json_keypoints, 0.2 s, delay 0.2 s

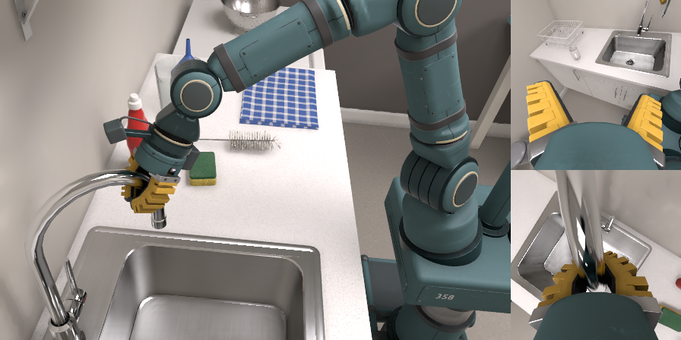R 238 -704 1192, 35 -40 -85, -75 -66 0, 0. L 331 49 1321, 43 -77 -46, -90 -32 -30, 87. Camera 718 -539 1716, -74 1 -68, -6 100 8
{"right": {"points": [196.3, -656.1, 1293.2, 245.9, -697.5, 1191.5, 230.6, -710.8, 1191.5]}, "left": {"points": [278.9, 141.4, 1376.8, 283.1, 31.2, 1305.3, 379.0, 65.9, 1337.4]}}

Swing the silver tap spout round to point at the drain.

{"right": {"points": [239.2, -621.0, 1297.8, 277.0, -672.4, 1195.7, 259.2, -681.5, 1195.6]}, "left": {"points": [277.7, 143.4, 1376.8, 281.9, 33.1, 1305.6, 377.8, 67.9, 1337.7]}}
